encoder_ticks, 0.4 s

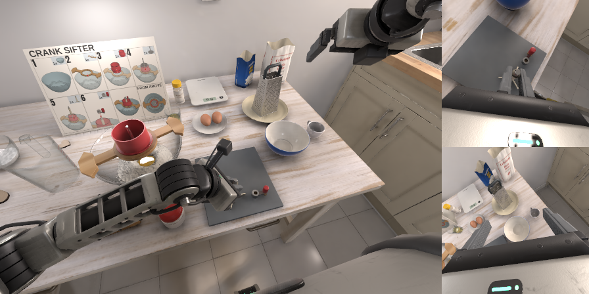R joints -22 99 39 131 -115 80 70, 432 -376 342, 65 -27 -71, -38 -93 0, 110. L joints 41 16 -75 114 -145 67 16, 328 -119 87, 22 -60 -77, -94 -34 0, 15. Torso joints 470. Base. Head -16 50. Camera 114 -21 518, 62 -17 -76, -27 -96 0
1796,3170,2487,3539,738,2959,2842,110,2515,2231,1189,3342,397,2805,2229,15,470,0,0,2048,1869,2615

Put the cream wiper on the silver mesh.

1796,3170,2487,3539,738,2959,2843,110,2531,2233,1202,3359,416,2826,2233,0,470,0,0,2048,1870,2615
